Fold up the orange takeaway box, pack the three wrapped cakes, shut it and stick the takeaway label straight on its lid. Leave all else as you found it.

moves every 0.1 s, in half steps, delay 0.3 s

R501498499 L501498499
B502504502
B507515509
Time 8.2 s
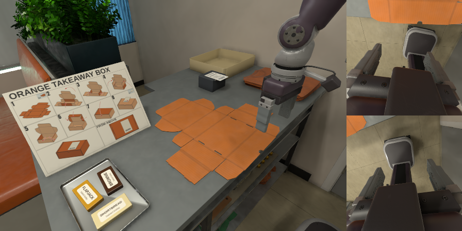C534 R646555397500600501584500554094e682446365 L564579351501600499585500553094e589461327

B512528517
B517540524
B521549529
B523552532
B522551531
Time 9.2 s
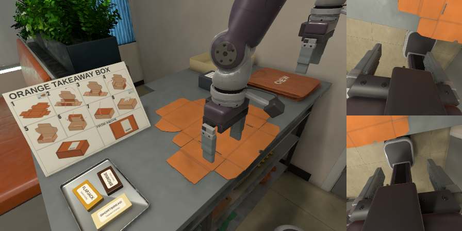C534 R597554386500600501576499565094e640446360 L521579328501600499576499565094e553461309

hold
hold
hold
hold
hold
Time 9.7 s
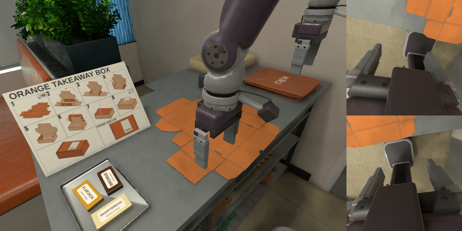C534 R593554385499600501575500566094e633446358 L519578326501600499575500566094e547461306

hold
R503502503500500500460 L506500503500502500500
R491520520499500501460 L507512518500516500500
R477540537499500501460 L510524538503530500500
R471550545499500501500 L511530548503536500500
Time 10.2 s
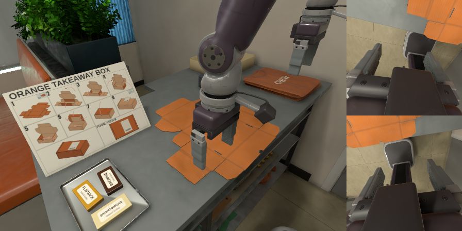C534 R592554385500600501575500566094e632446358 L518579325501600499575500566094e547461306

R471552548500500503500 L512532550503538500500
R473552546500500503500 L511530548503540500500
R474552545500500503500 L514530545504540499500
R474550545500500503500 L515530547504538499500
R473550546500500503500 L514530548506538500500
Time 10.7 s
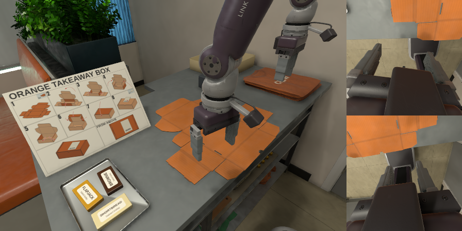C534 R586566395499600499575501566050e622452368 L520586336501600500591499542094e545466313

R473550546500500503500 L512530547504538501500
R473550546499500504500 L512530547503538500500
R473550546 L514530548504538499500
R473550546 L514530548504538499500
R471550545501500504500 L512530547504538501500
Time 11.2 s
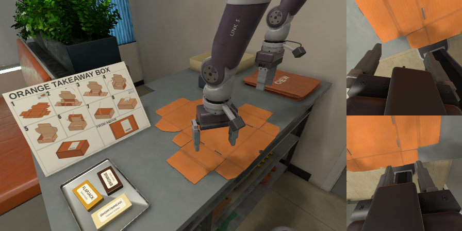C534 R578580407498600497575504566050e611464381 L523595349502600502600497507094e543474323

R471550545 L512530547504538501500
R473550546500500503500 L512530547504538499500
R473552546499500504500 L512528547504538499500
R471552545 L512528547504538499500
R471550545500500503500 L512530547506538500500
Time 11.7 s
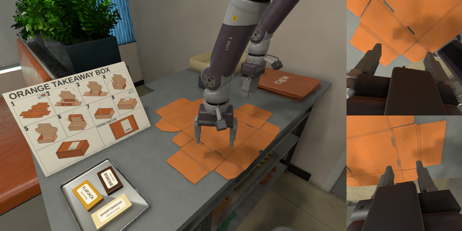C534 R571594420496600496575506566050e604479392 L527604362504600503596497472094e544483332

R473550546500500503500 L512530547504538501500
R473550546500500503500 L512530547503538500500
R471550545500500503500 L512530547504538499500
R473548544500500503500 L512528541504536499500
R484528527 L507516524504522501500
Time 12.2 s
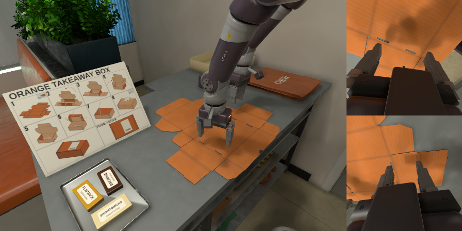C534 R563608432494600494575508566050e600497401 L530612374506600504580497440094e545494340

R496508507 L504504507
hold
R500496497501500501500
L499498499
hold
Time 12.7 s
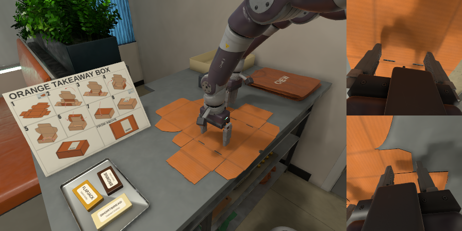C534 R559617440493600493575509566050e598513405 L532617382508600505566498425094e546501345

R501508499 L499508499
R503524494 L497522497
R500530492 L496528499
R496526493 L497524500
R492516491 L500518500500500500500
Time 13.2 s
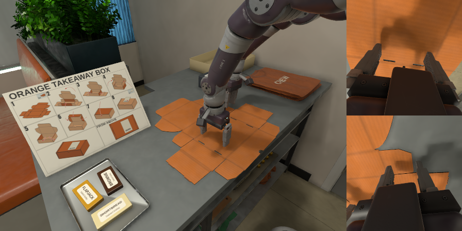C534 R559618440493600494574510566050e598513405 L531618382508600505566499425094e546502345

R489506486 L503520497
R486504486 L503522497
R489500489
R489492489 L503522497
R490482490
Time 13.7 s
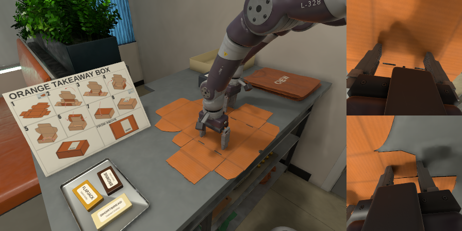C534 R558622438493600495575509566053e597518404 L531622382507600505566499425093e545507346

R487468487
R486456483
R478448474497500503507
R466446466
R455454454
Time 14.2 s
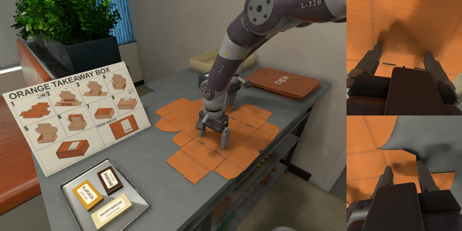C534 R557617438493600495575508566053e597515403 L531622382506600504566499425093e545507346

R442470444
R435494437
R434520439497498500500
R445546447
R462568464
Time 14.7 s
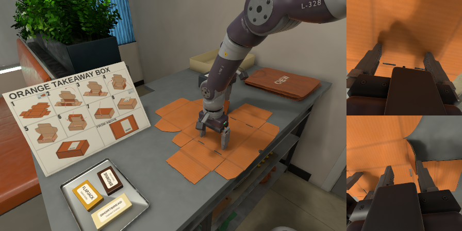C534 R546605428493600495575509566051e593505397 L531622382507600504566499425093e545507346

R480572480
R489548494
R496528499
R500512500
R503480503
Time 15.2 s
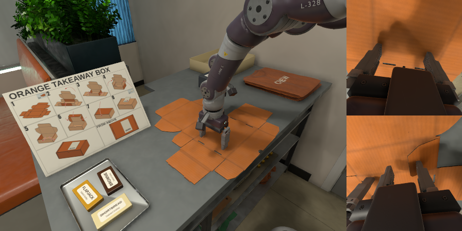C534 R535617418493600494574509567050e585517391 L531622382507600505566499425093e545507346

R510436510
R524412519
R545416526
R566436536
R583464542
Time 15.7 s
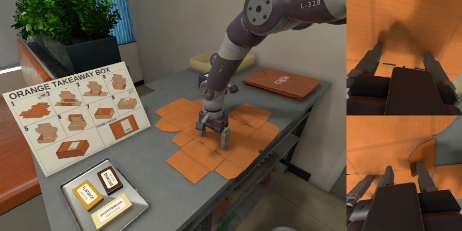C534 R537611419492600495574510567051e586514391 L531622382507600504566499425093e545507346

R596484540
R602494535
R598506511
R586524474
R575536443
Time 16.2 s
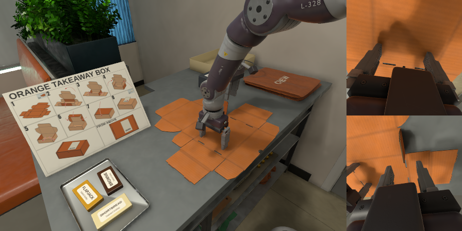C534 R557599429492600494574510567050e597495396 L531622382507600504566499425093e545507346

R570540428
R564540426
R563542427499502499500
R561542425
R564542426500500500500
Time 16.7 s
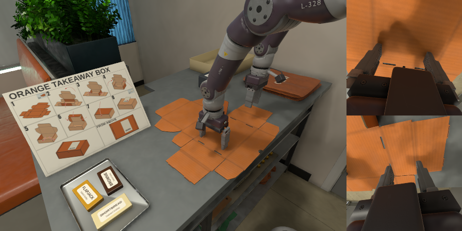C534 R579607418492600495574510567050e605488397 L531622382507600504566499425093e545507346

R550532442
R526516472
hold
hold
hold
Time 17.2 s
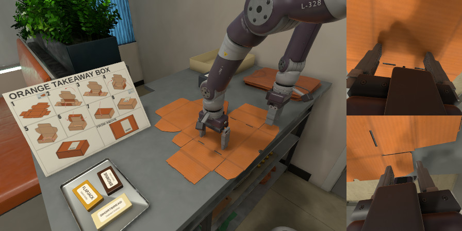C534 R594616400492600495574509566050e609491392 L531622382507600504566499425093e545507346

hold
R497500500
R494500500
hold
hold
hold
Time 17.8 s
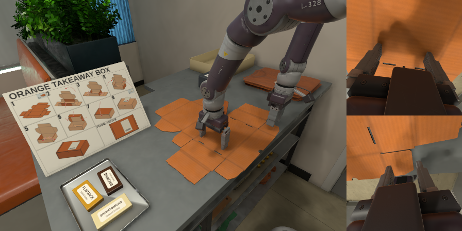C534 R594617400492600494574509566050e609492392 L531622382507600504566499425093e545507346

R497514503
R497530503
R496530501
R494522497
R489512491
R483506486
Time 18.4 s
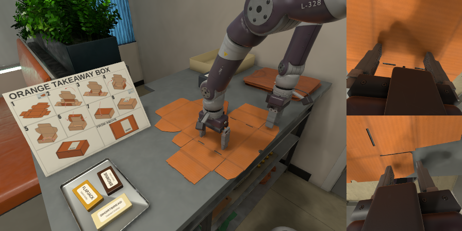C534 R594620400493600494574509566050e609495392 L531622382507600504566499425093e545507346

R483504486497500500500
R486500491
R487488493
R486476494
R484462493 L506522497
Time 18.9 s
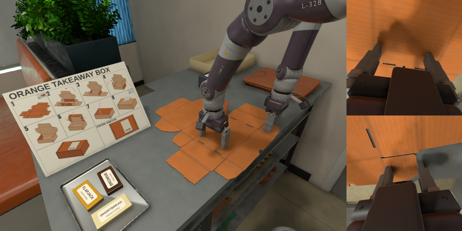C534 R592622399494600496575507566053e606496391 L531622382506600504566499425093e545507346

R479452490497498503507
R468446479
R455446469
R442460456
R433478446
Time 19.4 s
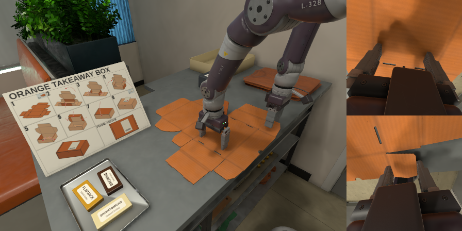C534 R591615397494600495575508566053e605489390 L530622382506600504566499424093e545507346

R430506443497498503500
R433534446
R448560459
R466574477e469572491
R477556494e483554500
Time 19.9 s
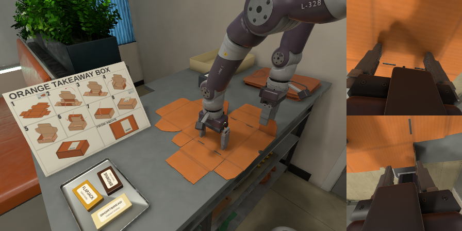C534 R578605386494600497575507566050e596480379 L530622382506600504566499424093e545507346

R489534500
R494516500
R497498503
R504458507
R513422516
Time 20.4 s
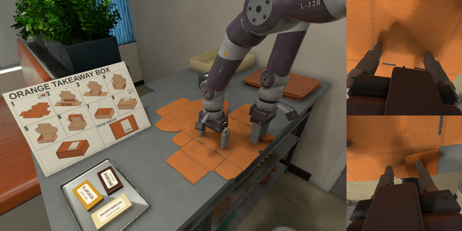C534 R570619379494600495574508566051e588493376 L530622382507600504566499424093e545507346

R525412531
R536426548
R546454570
R552480584
R554492592
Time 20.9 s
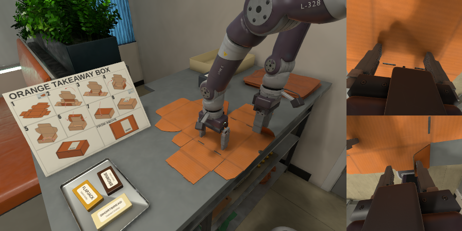C534 R573606383492600495574509567051e593481377 L530622382507600504566499424093e545507346

R553500594
R543518592
R533536591
R523550589
R518558589
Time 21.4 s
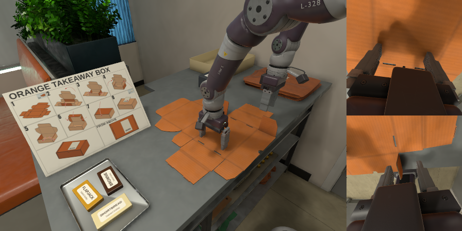C534 R585599404492600494574510566051e606476391 L530622382506600504566499425093e545507346

R516562588
R515558581
R510536552
hold
hold
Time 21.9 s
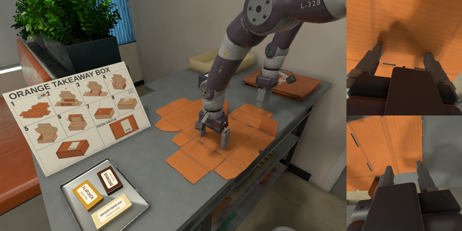C534 R592612427493600493574510566051e612491407 L530622382506600504566499425093e545507346

hold
R499516496
R499530493500502500500
R497530491
R493522493
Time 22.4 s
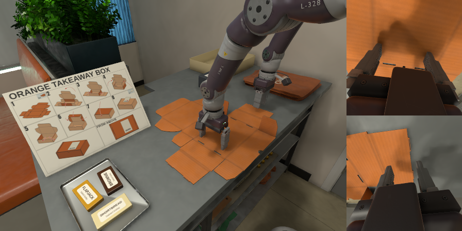C534 R593616434493600494574509566051e613497410 L530622382506600504566499425093e545507346

R487512490
R485504487
R486502489
R492496494
R492486494
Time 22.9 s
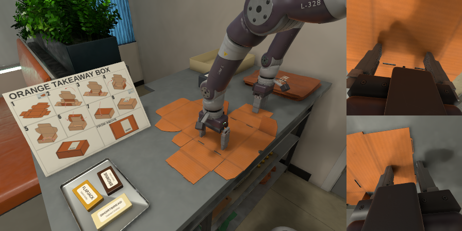C534 R592622432493600495575508566053e611501411 L530622382506600504566499425093e545507346

R490474493
R487460490
R482450484
R470446473
R458446463
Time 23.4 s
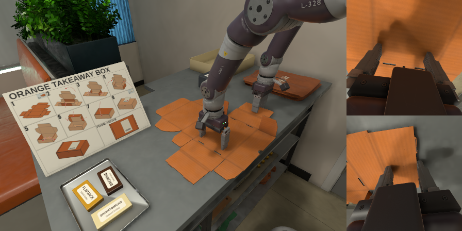C534 R591619431494600495575508566054e611499409 L530622382506600504566499425093e545507346

R442458450
R433478440
R428506439
R433534440
R448558456
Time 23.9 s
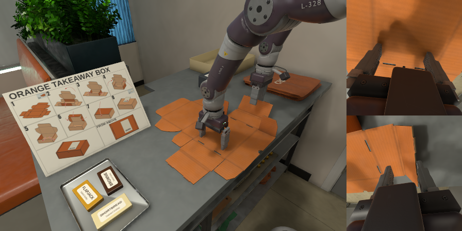C534 R583605424494600496575508566052e607487401 L530622382506600504566499425093e545507346

R466572471
R483560489
R496540496
R500520500
R500508500
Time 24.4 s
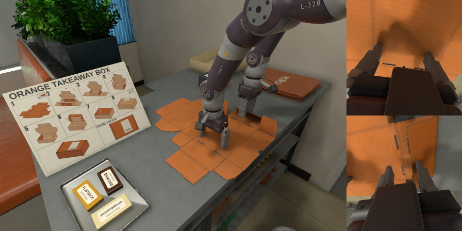C534 R568614411494600495575508566051e596494394 L530622382507600504566499425093e545507346

R499504501
hold
hold
hold
R511458511
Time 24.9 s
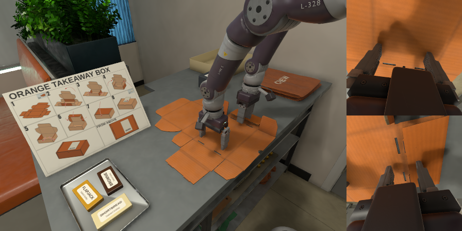C534 R568619411493600495575509566050e594498395 L530622382507600504566499425093e545507346

R524416521500500500510
R535402530
R541414536499500499533
R545440540
R545474540
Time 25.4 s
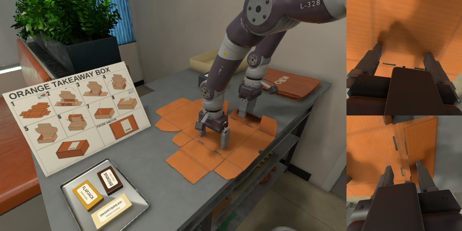C534 R570610413492600495575509566061e598491395 L530622382507600504566499425093e545507346

R535524533
R518564519
R496586499
R479588484
R470570476
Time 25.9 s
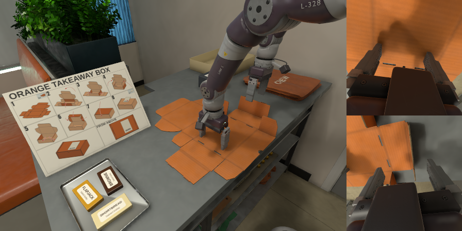C534 R581600422493600494575510566094e608483399 L530622382506600504566499425093e545507346

R469548471
R478530480
R486520489
R487512490
R486504489
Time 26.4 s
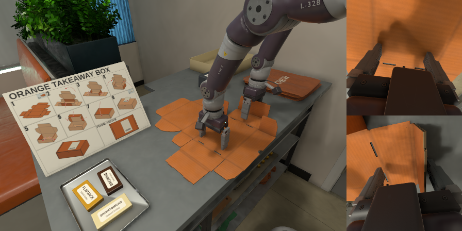C534 R577619418493600494575509566094e600499401 L530622382506600504566499425093e545507346

R486502489
R489496494
R490484493
R489468491
R483454489
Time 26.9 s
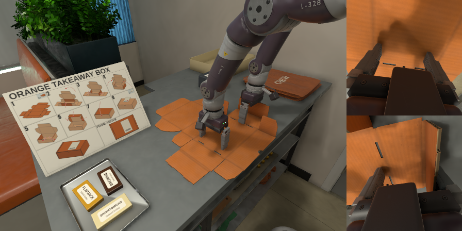C534 R574622416494600495575508566094e598500399 L530622382506600504566499425093e545507346

R479444484
R470442476
R470446476
R506458506
R544462541 L506518497
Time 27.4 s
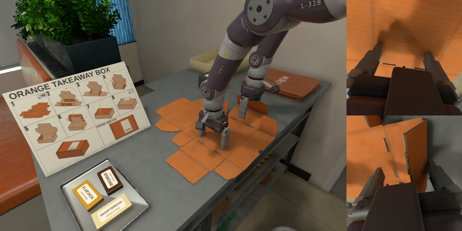C534 R572612414494600495575508566094e598493396 L530622382506600504566499425093e545507346

R541440538 L506500497
R517420514500498500500 L506478497500496497500
R496440493501484501500 L503464497500484497500
R486474483501470501500 L500462494500472497500
R482496481503462500500 L496470496499466496500
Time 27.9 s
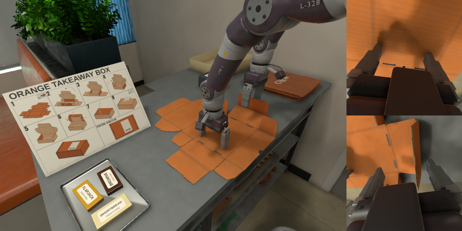C534 R575599418493600494575509566094e605482395 L531622382507600504566499425094e545506346

R480502483504462501500 L487476501497466497500
R480500483503462503500 L479484504497466497500
R482500484503462503500 L473494501497466497460
R483500483503462503500 L472500500497466497460
R483502483503462503500 L472502500497466497460
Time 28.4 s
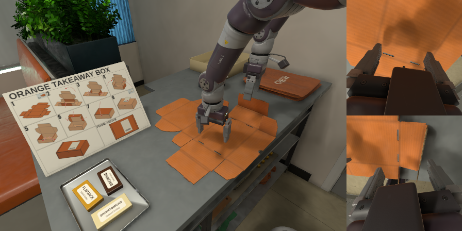C534 R572592415493600495556508583094e605477391 L529614382508600505582496442094e545499344

R482504484503462503500 L472504500497466500488
R483508486501462501500 L472502503497466500500
R485510487501464501500 L472502503499466499500
R485512487503464503500 L472504503499466499500
R486516489503462503500 L473502501497466497500
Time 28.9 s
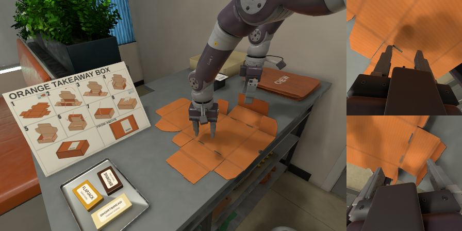C534 R567592411493600495523507597094e602478388 L522614383509600504596493471049e541502343

R489518491503462503500 L473502501497466497500
R490518493503462503500 L470502501499466499500
R492520494503462503500 L470504501497466500500
R493520496503464503500 L473502501497466500500
R493522496503464503500 L473502501499466499500
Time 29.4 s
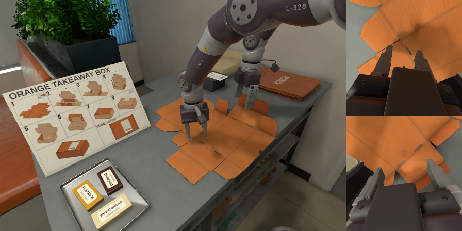C534 R562596408494600494488505599094e598481387 L514615384509599504599491503049e536506343

R496522496503462503500 L472502503499464499500
R494522497503462503500 L473504501497464497500
R496522496503464503500 L472502503499466499500
R496526496503466503500 L472502503499466499500
R494552494503478503500 L473502501497466500500
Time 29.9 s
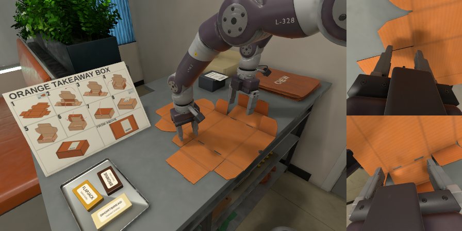C534 R560602407494600495454502589094e595486388 L506616385509599505593490535049e532510342

R496572496501492501500 L476502501497468500500
R499552496 L484502501499480499500
R501518499
R501500499 L503498497
hold
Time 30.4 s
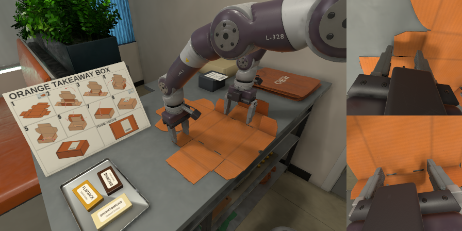C534 R558614406494600495434500575094e591497389 L499617386509599505577490563049e529516342

hold
hold
R503498500 L501498499
R504498499
hold
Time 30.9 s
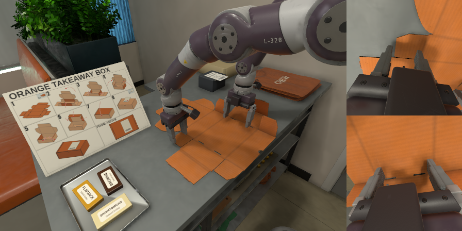C534 R558617406494600495434500575094e591499389 L498617386509599505575490565049e529517341

hold
hold
R501514499 L506514497
R501528499 L509528497
R503528500 L508530500
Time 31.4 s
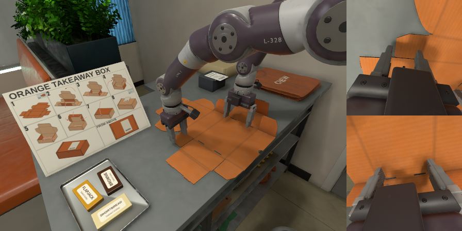C534 R558617406494600495434500575094e591498389 L498617386509599505575490565049e529517341

R501520501 L508520503
R501516499 L513510507
R503520497500500500500 L518506513
L518502513500500500500
L515498510
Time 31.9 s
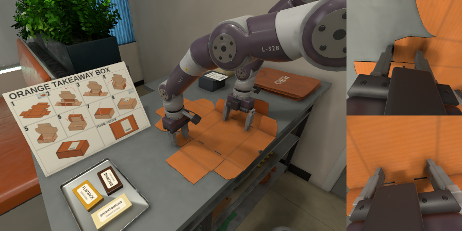C534 R558622407493600495434499575093e590503390 L499622386508600505575490565050e529521342

L514488509
R501520496 L516474507
L518462510501500496507
L524454513
L534448523
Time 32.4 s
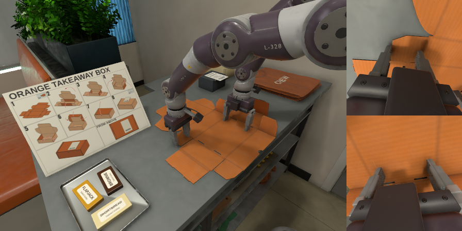C534 R558622407495600496435499576093e590503390 L500621387506600505576492565053e530520343

L545448534
L560462547
L569480556
L572508559
L566534553
